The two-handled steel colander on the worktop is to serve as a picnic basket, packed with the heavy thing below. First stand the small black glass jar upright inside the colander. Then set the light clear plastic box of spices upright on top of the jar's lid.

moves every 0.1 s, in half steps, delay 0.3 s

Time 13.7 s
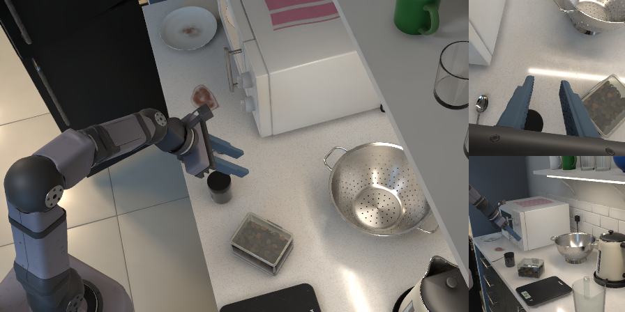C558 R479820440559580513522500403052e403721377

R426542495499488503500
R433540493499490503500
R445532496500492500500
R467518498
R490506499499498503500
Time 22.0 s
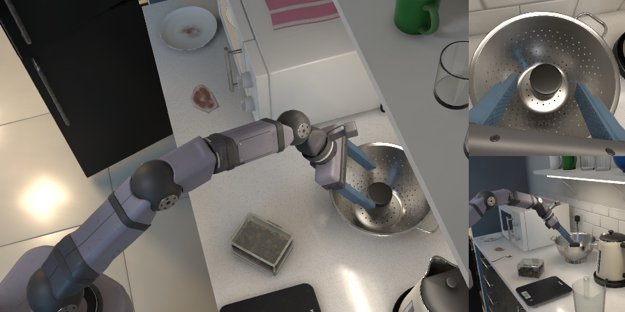C558 R547825427560579492486500401099e441747391

R389498472500520500507
R389510472498520501500
R389520472498522501500
R392532473498522501500
R393540472498522501504
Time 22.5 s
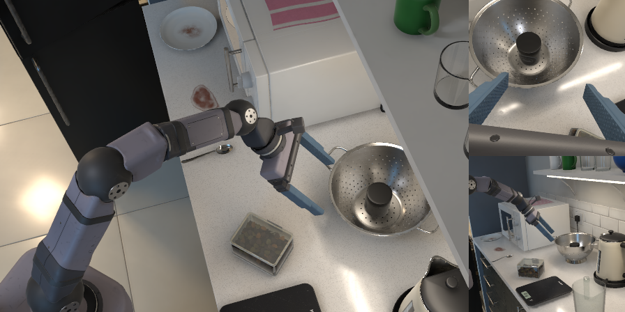C558 R522818421560579484473501404115e426733387

R397548474498522501500
R402552474498520501500
R412548477498518501500
R428540480500516500500
R458526489501510502500
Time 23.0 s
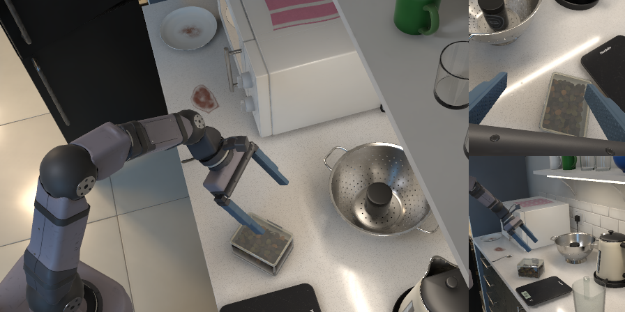C558 R493826414556578472455500411119e414727385

R484510495
hold
hold
R517520493
R534542484
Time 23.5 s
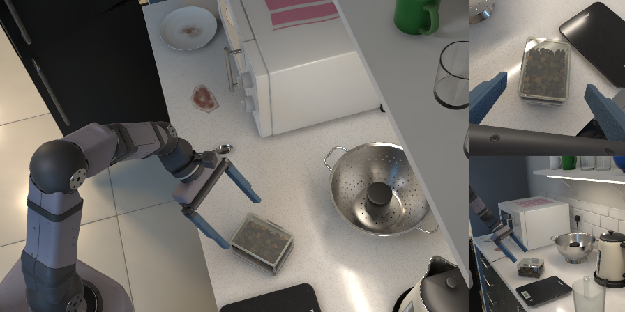C558 R478834410553578466446500416119e410726387

R547558474500498500500
R549562473
R540554478500498500500
R530538484500498500500
R518520490
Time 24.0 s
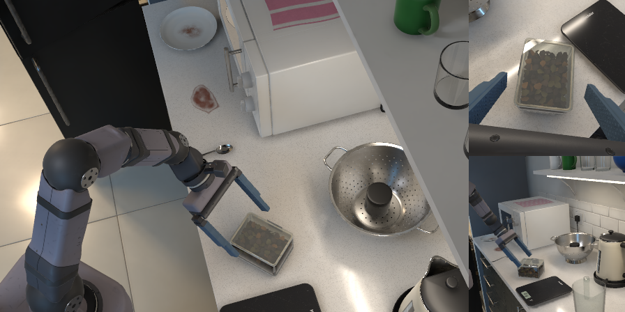C558 R484842407553578466446500416119e416729390

hold
hold
R500500500500500500469
R500500500
hold
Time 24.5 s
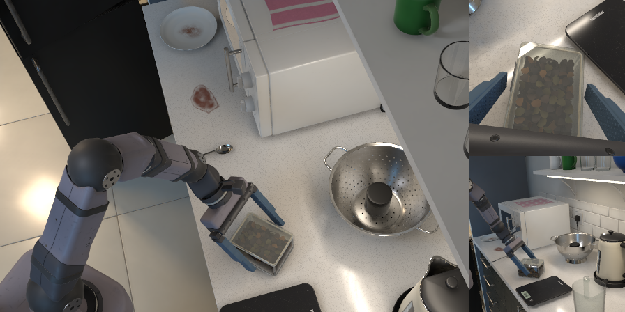C558 R491851403553578467447500415119e423734392

hold
R500500500500500500497
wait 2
R506472503499496498500
R515444506499492498500
R523418508500490500500
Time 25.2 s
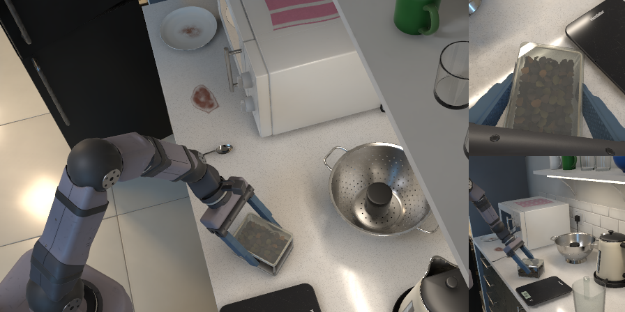C558 R491851403553578467447500415090e423734392

R528406510500488500500
R538404516500486500500
R551408518502486499500
R563418520501488497500
R574432523499488498500
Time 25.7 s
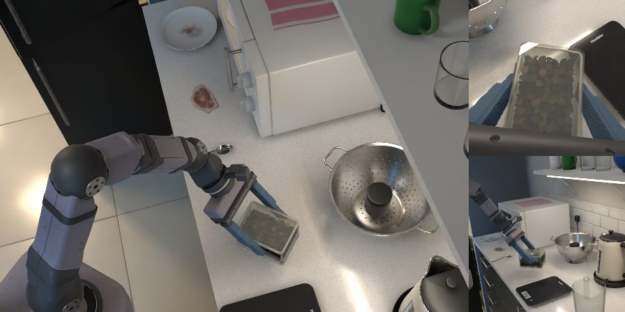C558 R496836404555578470453500412090e417728385

R584448529499486498500
R595462532499486498500
R600476532499486498500
R600488532501486497500
R601494534501486497500
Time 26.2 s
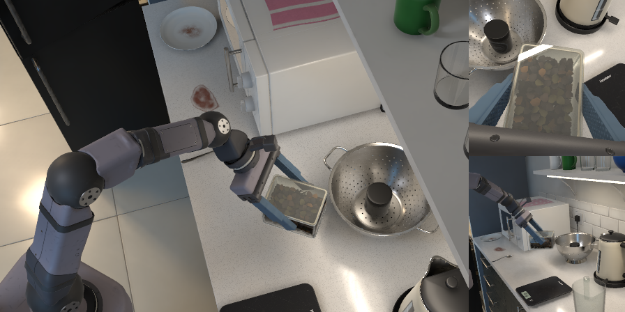C558 R513816410558578477464500407090e419727381

R601496534501486497500
R597498531501486497500
R589498529501488497500
R578500526501490497500
R565504524501490497500
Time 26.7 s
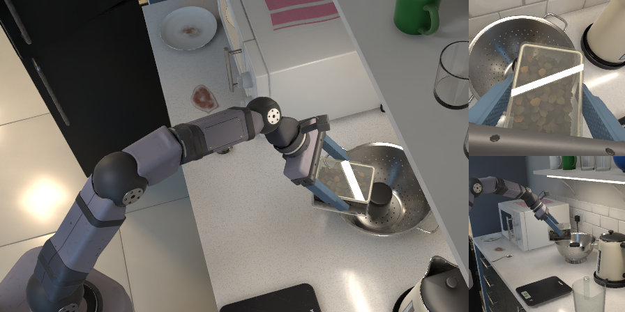C558 R539813419560578484476500403090e435740388

R548518517499490498500
R531530511499492498500
R515524506
hold
hold
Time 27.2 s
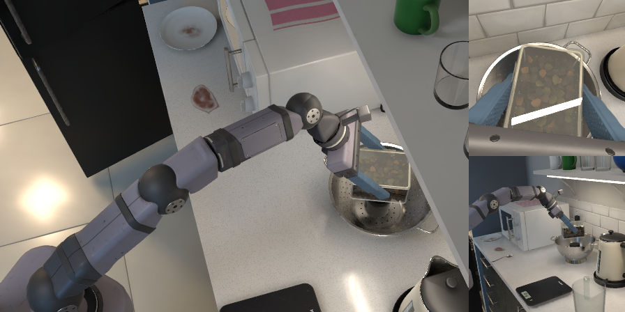C558 R559816426562578491486499401090e450762393

hold
hold
hold
R500522500
R501542502
R503548501
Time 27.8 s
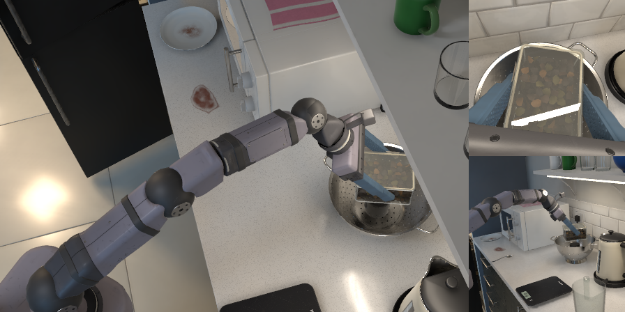C558 R560818426562578491487500401090e450762393

R501534502
R499518498
hold
hold
R500502500
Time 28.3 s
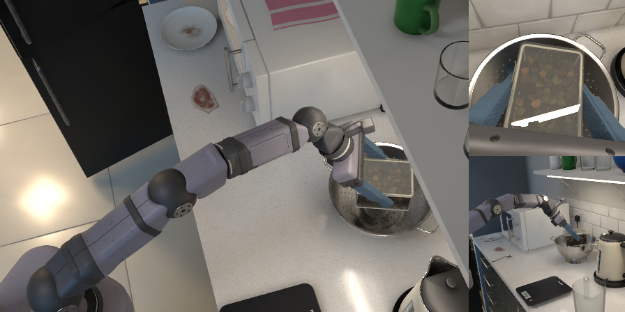C558 R560827427562578491487499401090e451764393

R500502500500500500526
hold
hold
hold
R498496501
R489474501
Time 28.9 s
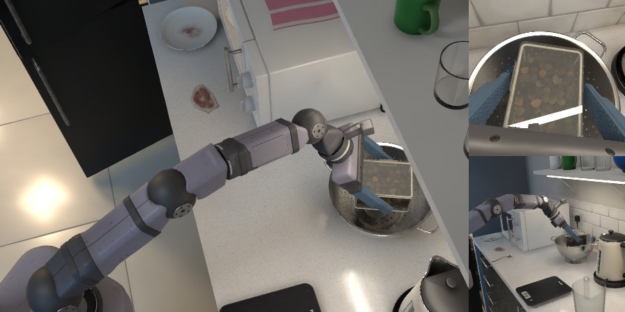C558 R560827426562578491487500401116e451764393

R477448504
R461426503
R445418500
R431426494
R416440489
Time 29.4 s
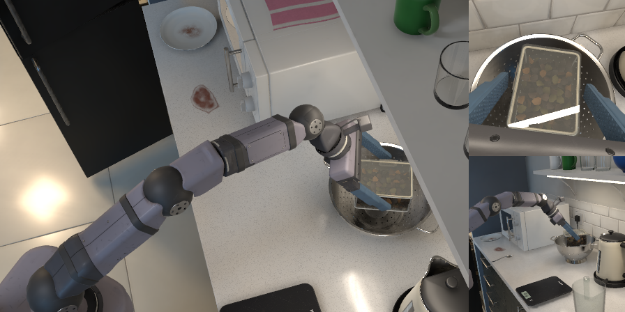C558 R558822427562578492487500401116e449759393

R407458485
R405470481
R420482482
R438488486
R467496493
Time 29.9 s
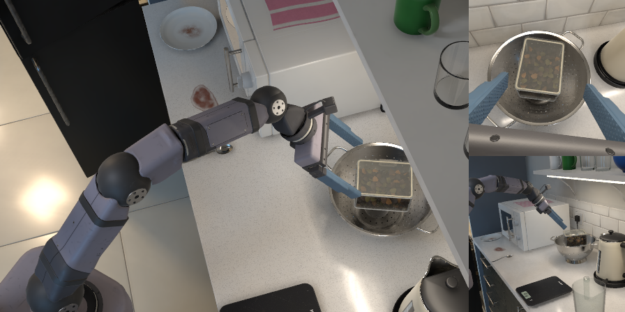C558 R539804425563577492487500401116e432737387

hold
hold
hold
hold
hold
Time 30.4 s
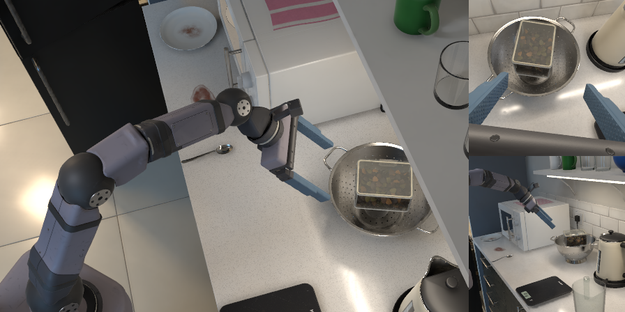C558 R526801422563577492487500401116e422729382

R500500500
hold
hold
hold
hold
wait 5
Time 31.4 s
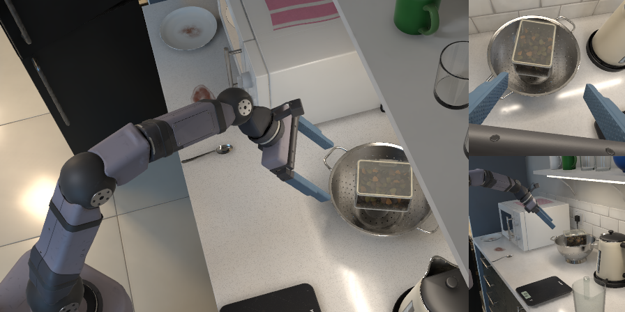C558 R526801422562578491487500401116e422729382

hold
hold
hold
hold
hold
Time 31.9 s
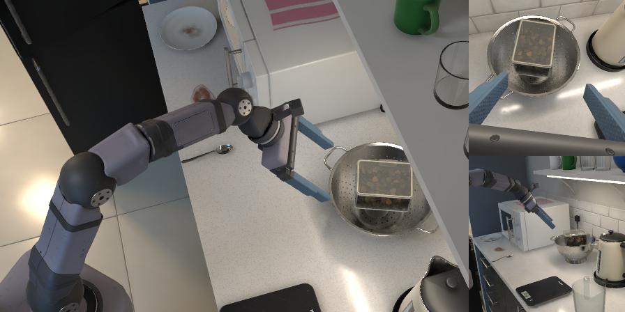C558 R526801422562578491487500401116e422729382

done
